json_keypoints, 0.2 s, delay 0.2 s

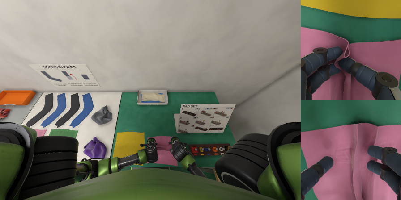R 216 -178 834, 0 0 -100, -100 2 0, 47, tips 0 -33 146, 12 31 147, -12 30 146. L 211 -9 815, -1 -1 -100, 100 0 -1, 0, tips 0 -8 140, 12 -20 145, -12 -17 145. Base. Head 0 58. Camera 98 0 1729, 53 0 -85, 0 -100 0
{"right": {"points": [216.7, -178.7, 953.8, 249.8, -178.8, 833.7, 182.9, -177.6, 833.9], "thumb": [0.0, -33.5, 145.7], "index": [11.5, 31.2, 146.7], "middle": [-11.5, 29.8, 146.2]}, "left": {"points": [212.4, -8.2, 935.3, 220.7, -8.9, 815.2, 200.7, -8.9, 815.4], "thumb": [0.0, -7.8, 140.2], "index": [11.5, -19.6, 144.8], "middle": [-11.5, -16.6, 145.0]}, "base": [0.0, 0.0, 0.000], "head": [0.001, 1.013]}

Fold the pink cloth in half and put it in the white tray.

{"right": {"points": [207.6, -178.6, 953.5, 243.0, -178.6, 833.4, 171.6, -177.4, 833.6], "thumb": [0.0, -35.1, 145.7], "index": [11.5, 33.6, 146.7], "middle": [-11.5, 33.8, 146.5]}, "left": {"points": [212.5, -8.0, 933.6, 221.0, -8.6, 813.5, 201.0, -8.5, 813.8], "thumb": [0.0, -24.6, 128.7], "index": [11.5, -4.7, 139.6], "middle": [-11.5, 3.5, 136.9]}}
